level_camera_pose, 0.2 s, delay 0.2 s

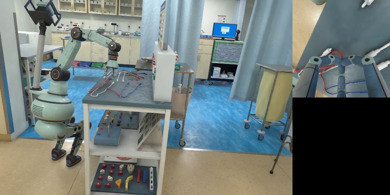R -244 449 1655, -8 97 -22, 98 12 18, 0, tips 0 -7 133, 6 4 131, -8 6 134. Base. Camera 1336, 2 33 94, 100 -7 0
R439612664492597478598512518000t500500500i500500500m500500500 B500500500

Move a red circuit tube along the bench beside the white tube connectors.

R442613664493597477597512520000t500509494i494496494m511492490
